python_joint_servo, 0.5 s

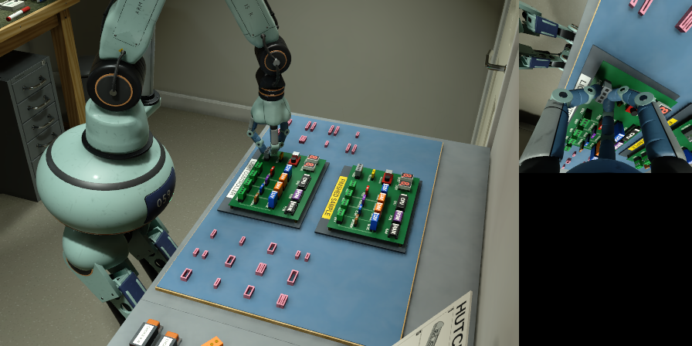R joints -24 11 135 -6 27 29, 286 136 912, -1 0 -100, 100 0 -1, 6, tips 0 -14 145, 5 8 142, -4 8 143. Torso joints 269. Base. Camera 687 -1028 1684, -28 78 -56, 94 35 1
arm.servo_j([-0.417, 0.199, 2.349, -0.111, 0.475, 0.509])
arm.gripper.move(0.006)
arm.move_thumb(0.000, -0.014, 0.145)
arm.move_index(0.005, 0.008, 0.142)
arm.move_middle(-0.004, 0.008, 0.143)
torso.move(0.269)
base.move(0.000, 0.000, 0.000)

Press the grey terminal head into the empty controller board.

arm.servo_j([-0.417, 0.186, 2.351, -0.111, 0.486, 0.508])
arm.gripper.move(0.002)
arm.move_thumb(0.000, -0.016, 0.145)
arm.move_index(0.005, 0.009, 0.142)
arm.move_middle(-0.004, 0.009, 0.143)
